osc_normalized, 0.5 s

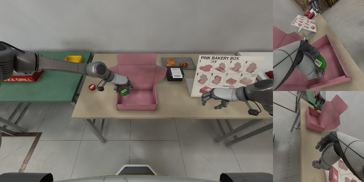R 466 -409 174, 7 -5 -100, 57 82 0, 43, tips 14 21 134, 26 81 136, 7 81 135, -11 43 71. L 585 78 142, 9 -1 -100, -17 98 -3, 40, tips 14 -22 134, 26 -78 135, 7 -78 135, -11 -47 60. Base. Head 0 52. Camera 131 -2 732, 61 0 -79, 0 -100 0

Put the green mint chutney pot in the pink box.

[0.000, -0.003, -0.001, 0.000, 0.000, 0.000, 0.16, 0.000, 0.000, 0.000, 0.000, 0.000, 0.000, 0.000, 0.000, 0.000, 0.000, 0.000, 0.000, -0.087, -0.354, -0.017, 0.001, 0.002, -0.251, 0.51, 0.000, 0.000, 0.000, 0.000, 0.000, 0.000, 0.000, 0.000, 0.000, 0.000, 0.000, 0.000, 0.000, 0.000, 0.000, 0.000, 0.000]
